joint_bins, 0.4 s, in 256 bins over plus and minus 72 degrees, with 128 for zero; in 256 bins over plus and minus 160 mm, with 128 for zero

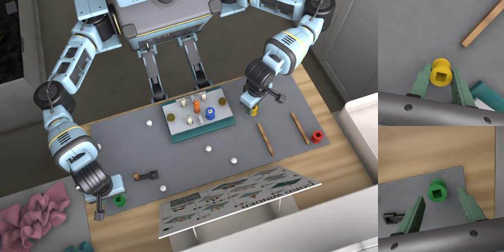R joints 129 38 -86 58 88 -96 20, 669 -355 65, 0 0 -100, 0 -100 0, 56. L joints 132 43 -94 110 -86 88 -87, 503 190 39, 0 0 -100, 45 -89 0, 33. Torso joints 253. Base. Camera 1017 -133 1062, -45 7 -89, 30 95 -8

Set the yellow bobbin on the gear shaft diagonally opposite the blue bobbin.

128 128 128 128 128 128 128 130 132 127 131 128 132 132 129 0 128 128 128 128
